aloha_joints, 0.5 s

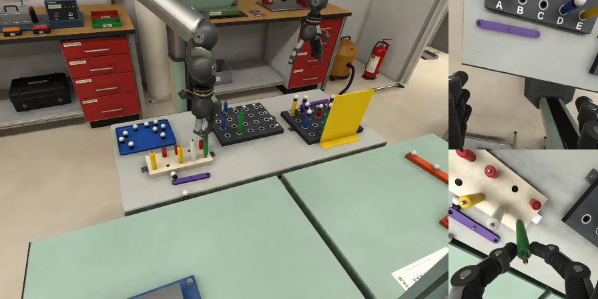R joints 95 33 -120 71 -64 17 8, 619 -277 980, -3 6 -100, -52 85 7, 12, tips 0 -15 145, 23 101 130, 0 15 146, -23 100 132. L joints 118 61 -130 126 -70 2 -120, 414 318 1052, 0 0 -100, 0 -100 0, 126, tips 0 76 145, 23 -74 147, 0 -74 147, -23 -74 147. Torso joints 872. Base. Camera 1276 -611 1540, -64 40 -65, 50 87 4
[2.063, 1.068, -2.271, 2.193, -1.224, 0.038, -2.092, 1.00, 0.000, 0.076, 0.145, 0.023, -0.074, 0.147, 0.000, -0.074, 0.147, -0.023, -0.074, 0.147, 1.660, 0.567, -2.098, 1.235, -1.117, 0.289, 0.148, 0.10, 0.000, -0.015, 0.145, 0.023, 0.101, 0.130, 0.000, 0.015, 0.146, -0.023, 0.100, 0.132, 0.872, 0.000, 0.000, 0.000]

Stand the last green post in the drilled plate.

[2.062, 1.067, -2.271, 2.191, -1.224, 0.039, -2.092, 1.00, 0.000, 0.076, 0.145, 0.023, -0.074, 0.147, 0.000, -0.074, 0.147, -0.023, -0.074, 0.147, 1.739, 0.502, -2.022, 1.361, -1.201, 0.279, 0.373, 0.00, 0.000, 0.001, 0.138, 0.023, 0.089, 0.140, 0.000, -0.007, 0.136, -0.023, 0.087, 0.140, 0.872, 0.000, 0.000, 0.000]
